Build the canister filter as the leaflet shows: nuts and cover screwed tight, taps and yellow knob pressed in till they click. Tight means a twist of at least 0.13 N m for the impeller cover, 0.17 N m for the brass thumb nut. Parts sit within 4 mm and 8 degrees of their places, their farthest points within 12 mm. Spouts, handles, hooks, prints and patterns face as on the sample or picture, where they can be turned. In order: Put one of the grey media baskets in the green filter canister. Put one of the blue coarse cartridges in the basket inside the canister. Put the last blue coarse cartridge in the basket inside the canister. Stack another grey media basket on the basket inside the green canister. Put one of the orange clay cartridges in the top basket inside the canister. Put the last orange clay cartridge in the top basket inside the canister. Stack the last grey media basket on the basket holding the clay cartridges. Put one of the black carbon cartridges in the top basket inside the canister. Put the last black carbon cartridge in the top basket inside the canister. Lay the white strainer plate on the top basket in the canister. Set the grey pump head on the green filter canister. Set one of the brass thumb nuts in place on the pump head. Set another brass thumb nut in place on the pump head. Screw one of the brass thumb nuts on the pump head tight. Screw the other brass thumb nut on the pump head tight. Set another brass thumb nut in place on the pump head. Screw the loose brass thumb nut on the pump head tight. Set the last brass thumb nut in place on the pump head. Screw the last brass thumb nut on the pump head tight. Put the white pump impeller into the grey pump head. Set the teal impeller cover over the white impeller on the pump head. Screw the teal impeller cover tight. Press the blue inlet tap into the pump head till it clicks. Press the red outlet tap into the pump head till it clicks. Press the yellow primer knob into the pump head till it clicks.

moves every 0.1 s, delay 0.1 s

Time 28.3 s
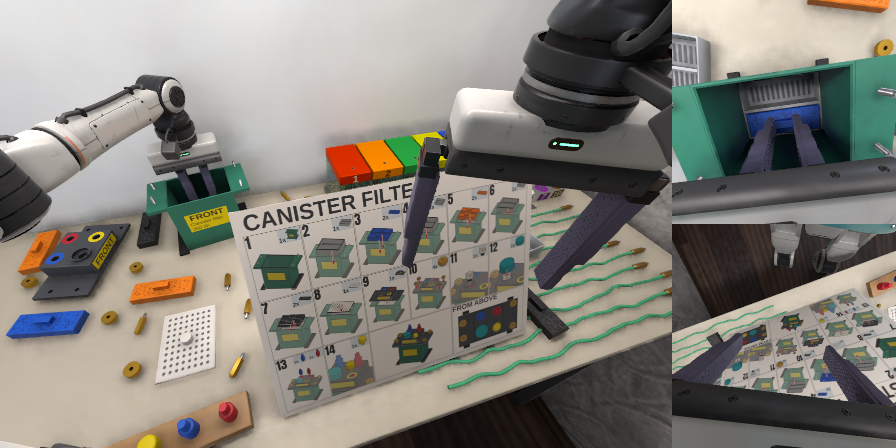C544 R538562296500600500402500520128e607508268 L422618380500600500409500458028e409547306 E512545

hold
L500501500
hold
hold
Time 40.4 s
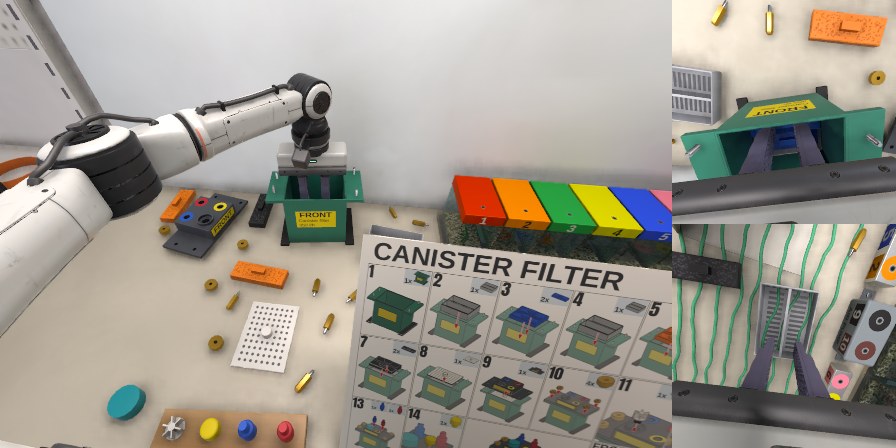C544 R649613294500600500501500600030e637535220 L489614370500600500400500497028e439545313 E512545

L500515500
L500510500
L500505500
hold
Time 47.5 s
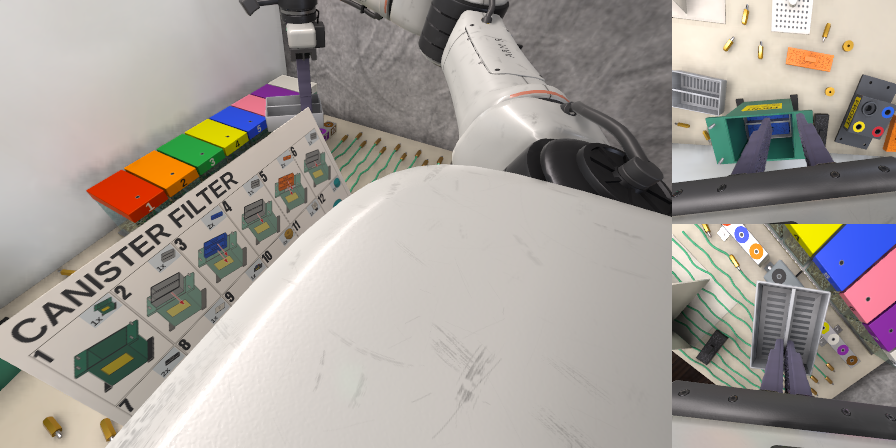C548 R483579405500600500484500599004e538525357 L365583262500600500471500404040e405528195 E440549

R500499500 B460498568
R499499499 L500500499 B457497572
B456497574
B456497574
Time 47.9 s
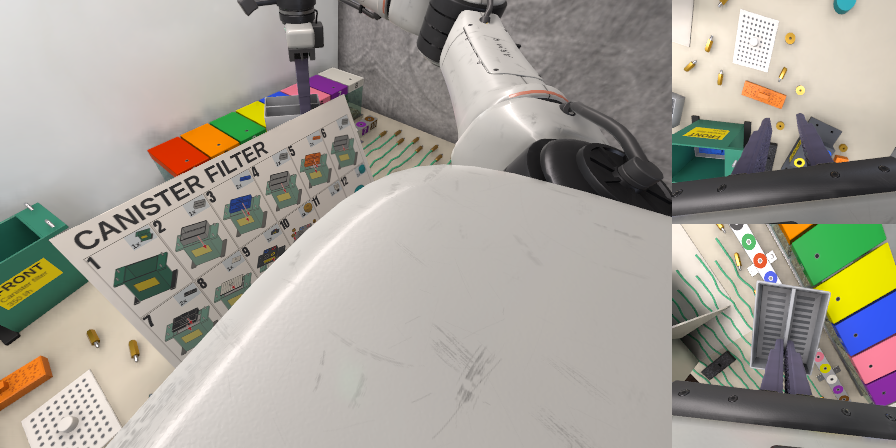C548 R483579405501600500484500599004e537525357 L364583262500600500471500404040e405529193 E440549

L500500500 B457497572
B460497568
B464498561
B470498552
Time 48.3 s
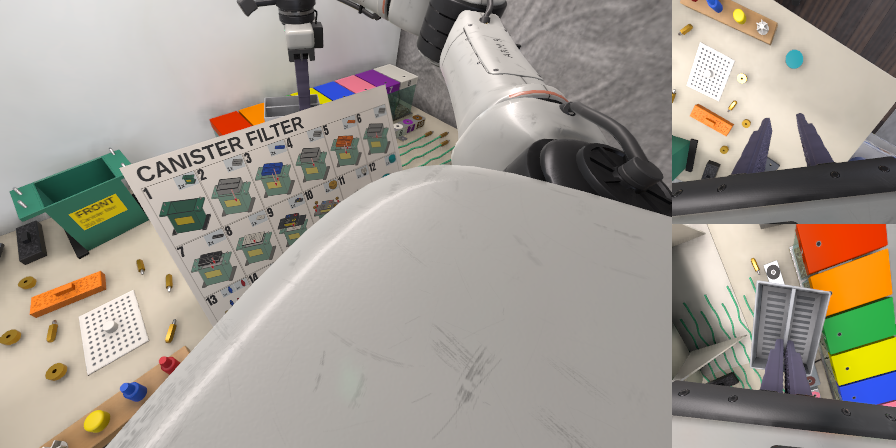C548 R483579405501600500484500599004e538525357 L364583262500600501471501404040e404529194 E440549

L500500501 B476499542
R501501502 L500500502 B482499530
B489500518
B498500508
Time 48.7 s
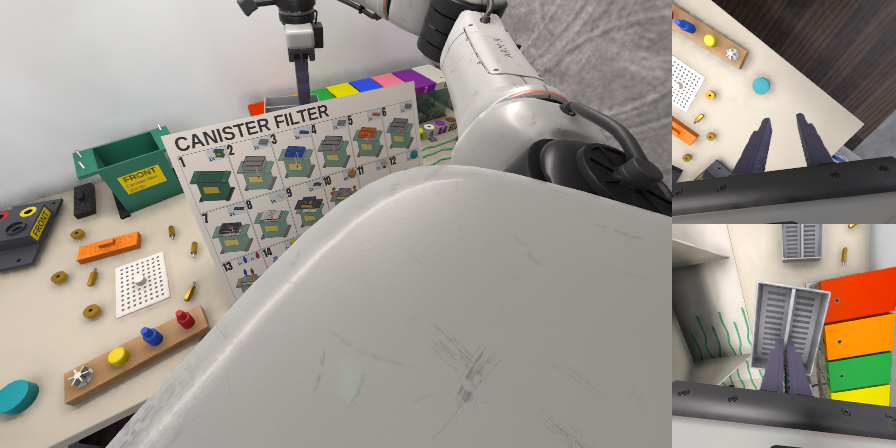C548 R483579405501600500484500599004e539525357 L364583262500600501471501404040e403529198 E440549

R501500501 L500501502 B508500511
B519500524
R497500500 L498502499 B530501540
R495500499 B539502553
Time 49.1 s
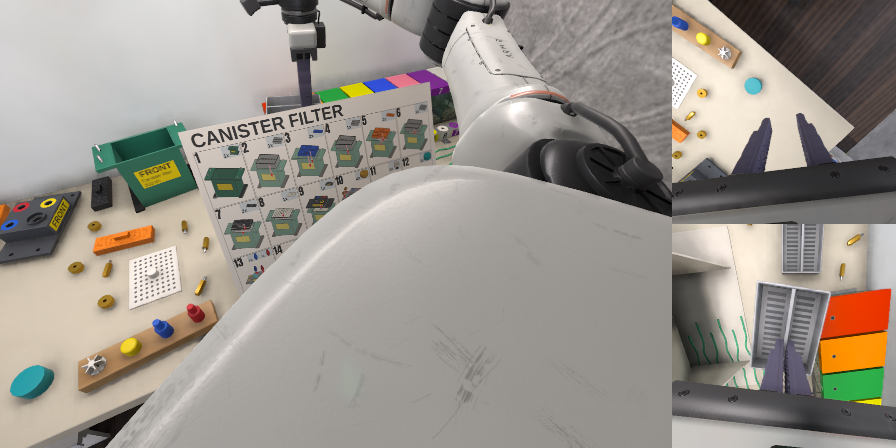C548 R483579405500600500484500599004e535525359 L364583262499600500471500404040e400529197 E440549

B546503563
R498500499 L499501499 B550503568
B551503569
B548503566
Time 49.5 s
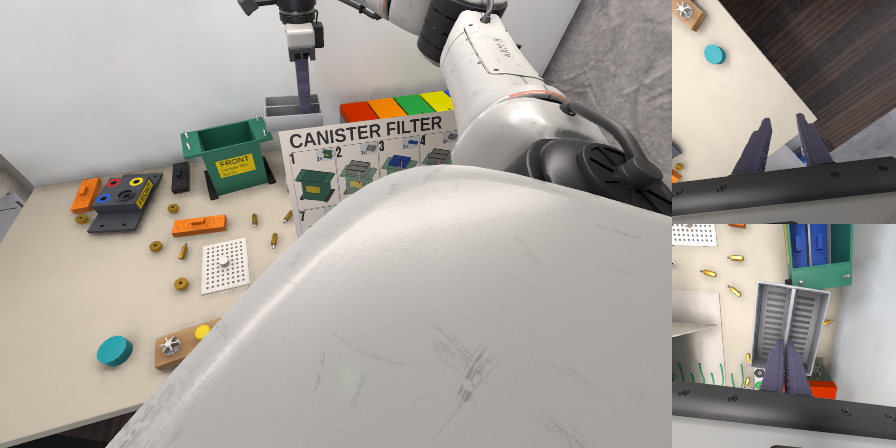C548 R483579405500600500484500599004e533525359 L364583262500600500471500404040e401529196 E440549

B543503560
B536502550
R502499500 B527501538
L502498501 B516501523
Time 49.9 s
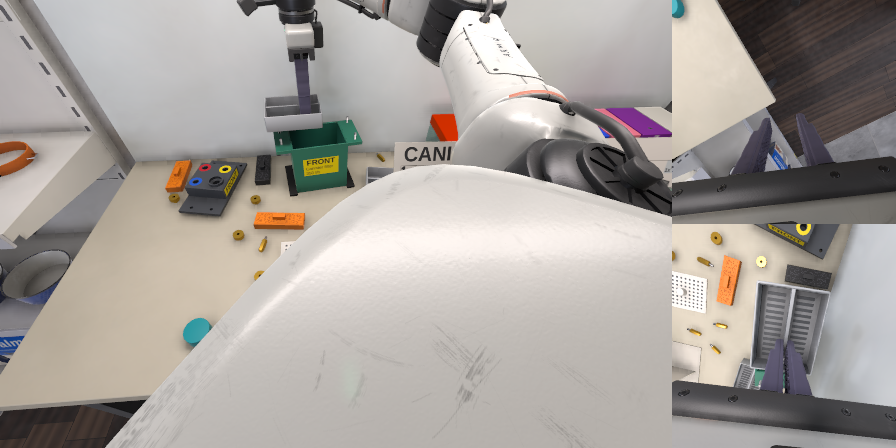C548 R483579405501600500484500599004e537525358 L365583262500600500471500404040e402529197 E440549

R503499500
R504498500 L502498501
hold
R500500500
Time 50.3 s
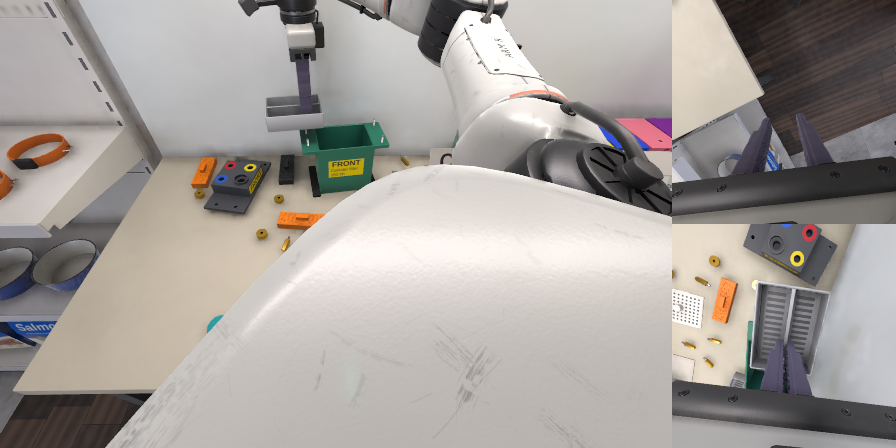C548 R483579405500600500484500599004e540525357 L364583262500600500471500404040e402529199 E440549

hold
hold
hold
hold
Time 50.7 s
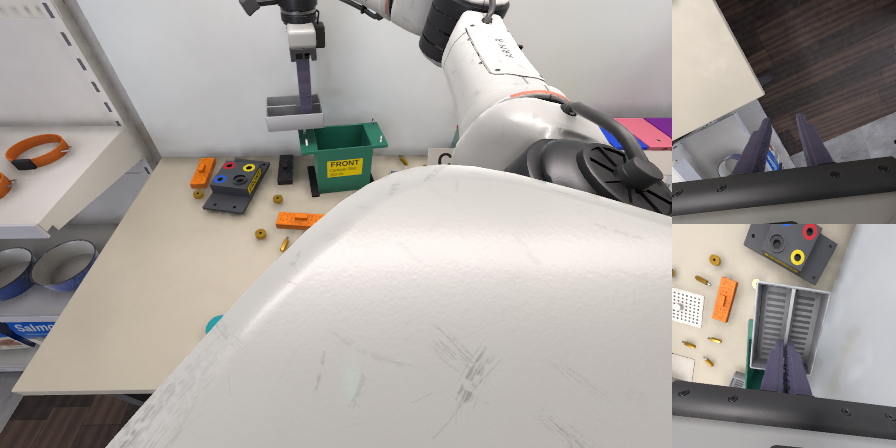C548 R483579405500600500484500599004e540525357 L364583262500600500471500404040e403529199 E440549

hold
R509500500
R520500500
R532500499
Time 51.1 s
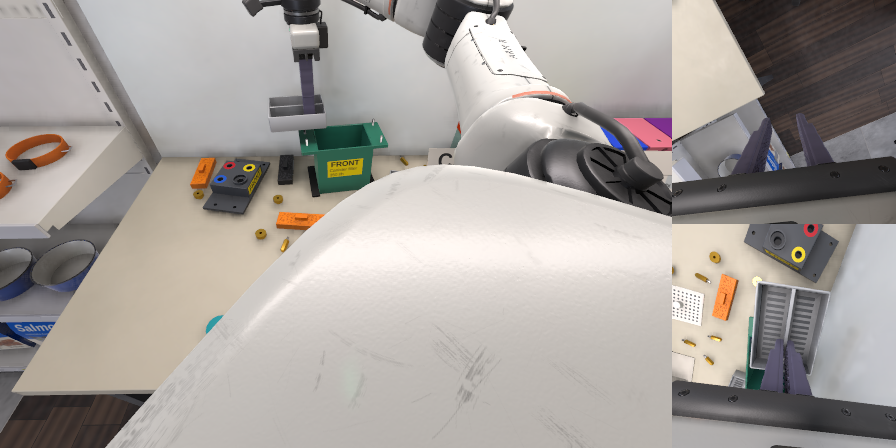C548 R488579405500600500484500599004e544525357 L365583262500600500471500404040e403529199 E440549

R540501499500499501500
R542505499
R539508499
R528508499
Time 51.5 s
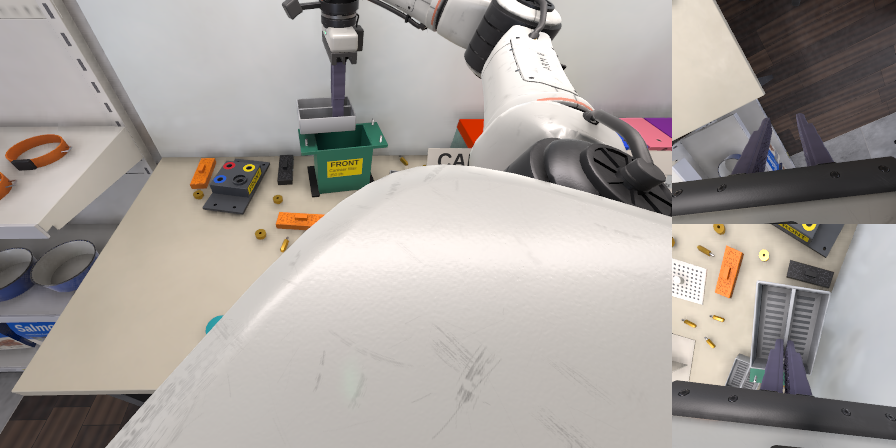C548 R505581405499600500483499599004e559530354 L364583262500600500471500404040e402529199 E440549

R517506499
R508503500
hold
hold
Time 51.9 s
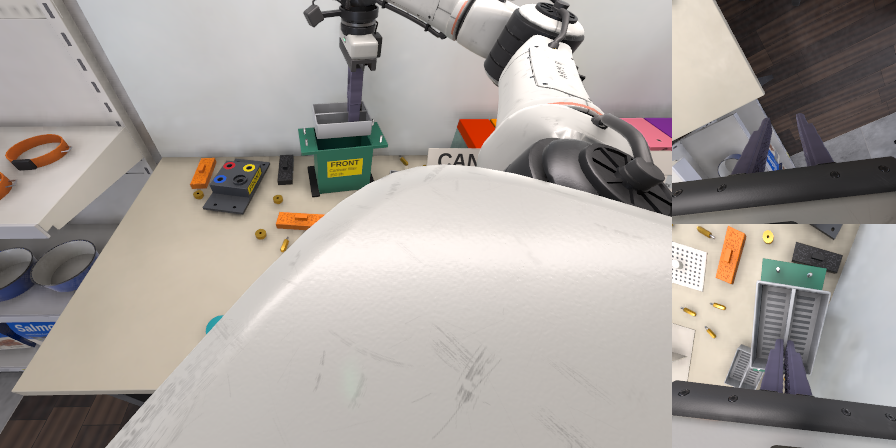C548 R510583405499600500483500599004e563531353 L364583262500600500471500404040e403529199 E440549

R499500500500499499500
hold
R500500500500500500500
R500501500
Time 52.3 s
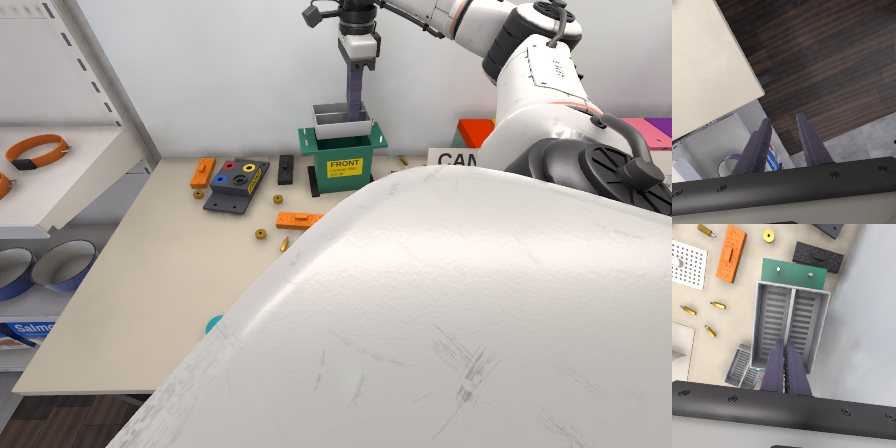C548 R510583405500600500483500598004e562531353 L364583262500600500471500404040e403529199 E440549

R501506500
R502511500
R502514499
R501514499499500501500
